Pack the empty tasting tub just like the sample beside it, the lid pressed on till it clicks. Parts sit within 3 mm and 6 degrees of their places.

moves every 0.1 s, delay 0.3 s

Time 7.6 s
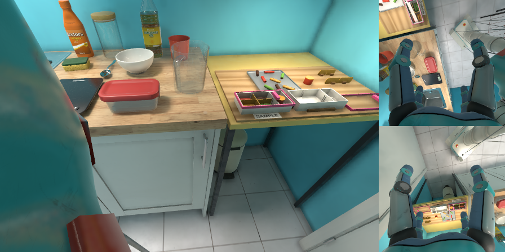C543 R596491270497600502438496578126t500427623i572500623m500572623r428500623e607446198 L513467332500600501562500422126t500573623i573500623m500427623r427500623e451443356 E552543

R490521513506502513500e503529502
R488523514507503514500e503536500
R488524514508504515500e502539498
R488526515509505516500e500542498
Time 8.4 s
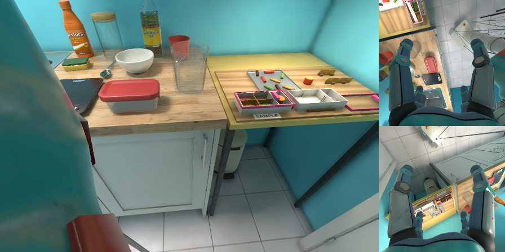C543 R587510281463590523452460578126t500427623i572500623m500572623r428500623e610471199 L513467332500600501562501422126t500573623i573500623m500427623r427500623e451443356 E552543

R498529511510515521500e485553485
R503531508510518521500e482553482
R507533505509520521500e478552480
R512536501508522521500e474551478
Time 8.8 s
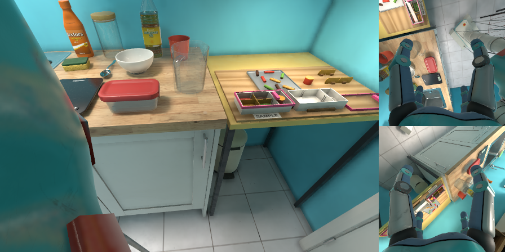C543 R584522288444571542480439576126t500427623i572500623m500572623r428500623e607492195 L513467332500600501562500422126t500573623i573500623m500427623r427500623e451443356 E552543

R517540496507524521500e470548475
R521546489505527520500e466546472
R524550482503529519500e463541471
R526555474501530519500e460538470
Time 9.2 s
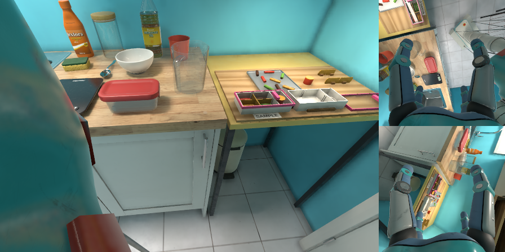C543 R588537290443546568524430567126t500427623i572500623m500572623r428500623e597514187 L513467332500600501562500422126t500573623i573500623m500427623r427500623e451443356 E552543

R526559466499531518500e458533470
R523563458497531517500e456529470
R520565451495531515500e456524470
R515566444494530514500e456520471
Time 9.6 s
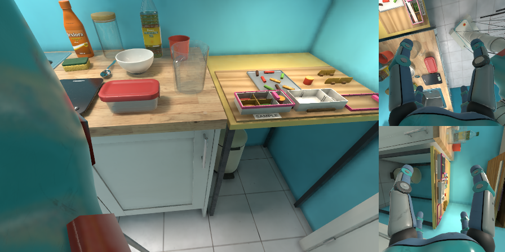C543 R599560282466530589567441545126t500427623i572500623m500572623r428500623e582532175 L513467332500600501562501422126t500573623i573500623m500427623r427500623e451443356 E552543

R510565437492529513500e456515473
R504562433491528511500
R498559431491526510500
R493555430490524510500
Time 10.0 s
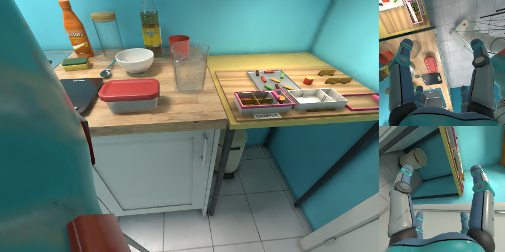C543 R608588260501533594591461512126t500427623i572500623m500572623r428500623e564542162 L513467332500600501562501422126t500573623i573500623m500427623r427500623e451443356 E552543

R489548431490522509500
R486542434490520507500
R483536440491517506500
R482530445491515506500
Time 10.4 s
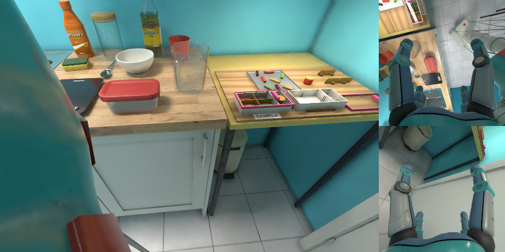C543 R607614230529548583595475482126t500427623i572500623m500572623r428500623e546546152 L513467332500600501562501422126t500573623i573500623m500427623r427500623e451443356 E552543

R483523452492513505500
R486518461494510503500
R488513471495507502500
R491508480497505502500
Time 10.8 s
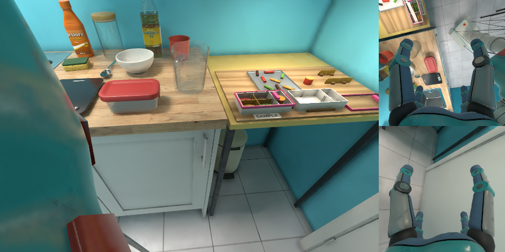C543 R600629204543562566590479462126t500427623i572500623m500572623r428500623e533545145 L513467332500600501562501422126t500573623i573500623m500427623r427500623e451443356 E552543

R496503490
R499500497499501501500
hold
hold
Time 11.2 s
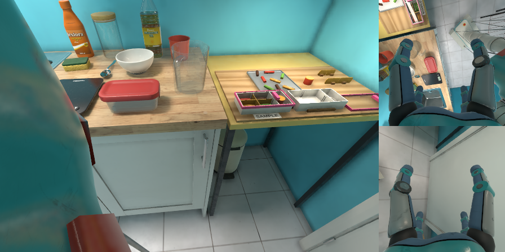C543 R596634192547567558586480454126t500427623i572500623m500572623r428500623e527544143 L513467332500600501562501422126t500573623i573500623m500427623r427500623e451443356 E552543

R499499500
hold
L500500498499500500500
L502501496497501499500
L504502492495502498500
L505503488492502497500
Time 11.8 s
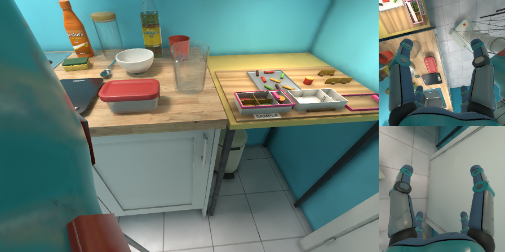C543 R596634192546568557586480454126t500427623i572500623m500572623r428500623e527544142 L513467332500600501562501422126t500573623i573500623m500427623r427500623e451443356 E552543

L506505485490502496500
L507505481488503494500
L509504477485503493500
L509503474483503493500
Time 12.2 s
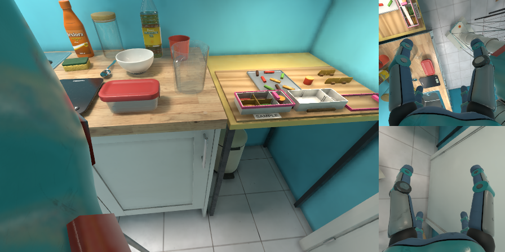C543 R596634192546568557586480454126t500427623i572500623m500572623r428500623e527544142 L514468329502600493560493421126t500573623i573500623m500427623r427500623e451444356 E552543

L510502472480503493500e497510502
L511498469478502492500
L511494468476500491500
L511490467473499490500
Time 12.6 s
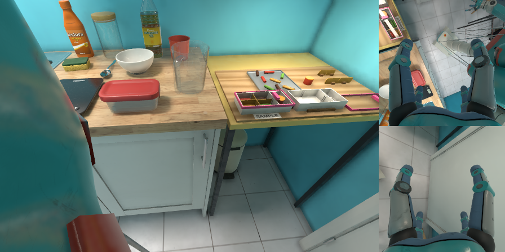C543 R596634192546568557586480454126t500427623i572500623m500572623r428500623e527544142 L518470319511596472556471422126t500573623i573500623m500427623r427500623e451449358 E552543

L511485469472498490500e492518503
L512479472470496491500e493516502
L512474476468494491500e491519502
L513470482466491492500e491521501
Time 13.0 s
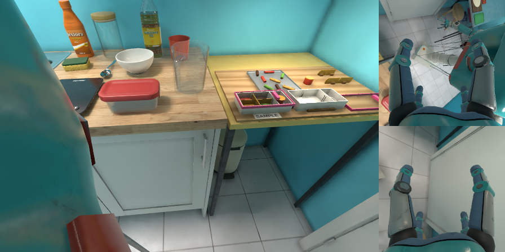C543 R596634192546568557586480454126t500427623i572500623m500572623r428500623e527544142 L523468305522578441549439438126t500573623i573500623m500427623r427500623e449455359 E552543

L514466491466489493500e490522501
L515465500465486494500e489522499
L516465510464484496500e488523499
L517468521464482498500e488522498
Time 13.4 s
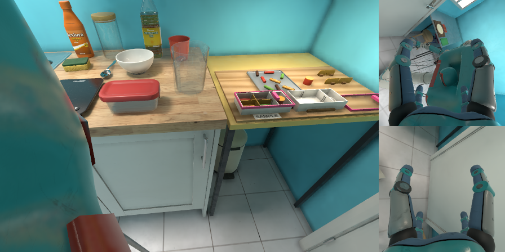C543 R596634192546567557586480454126t500427623i572500623m500572623r428500623e527544142 L529457294537540416543413477126t500573623i573500623m500427623r427500623e446463359 E552543

L518473531464479500500e487522497
L518481541464477503500e483523497
L516491549465476506500e485523495
L514502556466475509500e484522494
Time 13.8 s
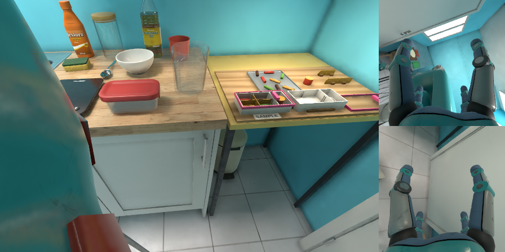C543 R596635192546568557586480454126t500427623i572500623m500572623r428500623e527544142 L537442298557492419536413534126t500573623i573500623m500427623r427500623e441472359 E552543

L511514560467474511500
L507528561469474514500e483520492
L502539558470475517500e481517492
L496551554471476521500e481516491
